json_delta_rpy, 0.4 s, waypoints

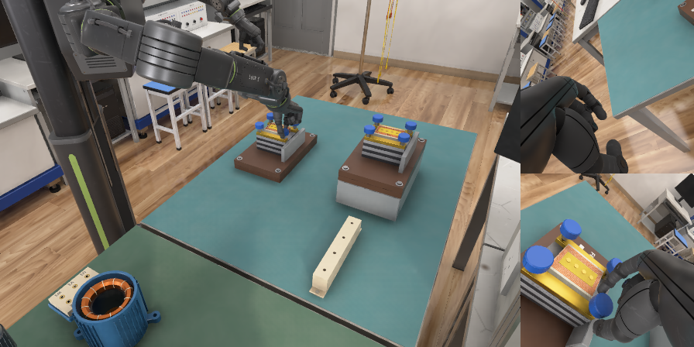R 498 -182 111, -1 1 -100, 65 76 0, 14, tips 6 21 104, 20 59 106, 6 37 59, -8 34 54, -18 32 49. L 453 289 181, 0 0 -100, -93 38 0, 16, tips 14 -20 90, 14 -59 92, 5 -36 62, -8 -34 55, -18 -33 50. Base. Camera 354 -1074 617, 7 81 -58, 99 -11 -3

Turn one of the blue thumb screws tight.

{"right": {"position": {"x": 0.0, "y": 0.1, "z": 0.1}, "grip": 0.00, "thumb": {"thumb_x": 3.4, "thumb_y": 20.1, "thumb_z": -1.8}, "index": {"index_x": -0.2, "index_y": -20.3, "index_z": -3.9}, "middle": {"middle_x": 0.0, "middle_y": 0.0, "middle_z": 0.1}, "ring": {"ring_x": 0.0, "ring_y": 0.0, "ring_z": -0.5}, "little": {"little_x": 0.2, "little_y": 0.0, "little_z": 0.1}}, "left": {"position": {"x": -0.1, "y": 0.0, "z": 0.0}, "grip": 0.19, "thumb": {"thumb_x": 0.1, "thumb_y": 0.1, "thumb_z": 0.0}, "index": {"index_x": -0.5, "index_y": 0.6, "index_z": 0.0}, "middle": {"middle_x": 0.0, "middle_y": 0.0, "middle_z": 0.1}, "ring": {"ring_x": 0.0, "ring_y": 0.0, "ring_z": 0.1}, "little": {"little_x": 0.3, "little_y": 0.0, "little_z": -0.5}}}
